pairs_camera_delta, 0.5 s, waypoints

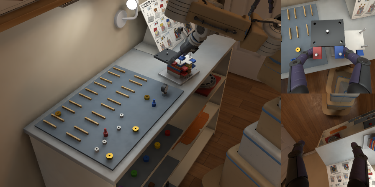R 574 -384 1461, 0 79 62, -86 32 -40, 126, tips 0 -74 146, 0 74 147. L 161 -153 1358, -39 43 82, 69 -45 57, 76, tips 0 47 146, 0 -46 146. Base. Camera 871, 0 -78 -62

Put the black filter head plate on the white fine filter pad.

R: position x=+0 y=+0 z=+0 rotation rx=+0.0 ry=-0.1 rz=+0.1 | L: position x=+36 y=-10 z=+12 rotation rx=-0.3 ry=+0.1 rz=-0.2 grip=-15 thumb thumb_x=+0 thumb_y=-45 thumb_z=-13 index index_x=+0 index_y=+61 index_z=-25
